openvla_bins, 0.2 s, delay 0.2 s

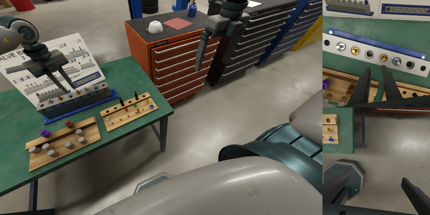R 211 -184 503, 0 60 80, 92 -31 23, 128. L -453 -93 593, 0 59 81, 61 -64 47, 26. Base. Camera 582, 0 -59 -80

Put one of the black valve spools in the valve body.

128 128 128 128 128 128 255 166 126 136 128 128 128 53 128 128 128
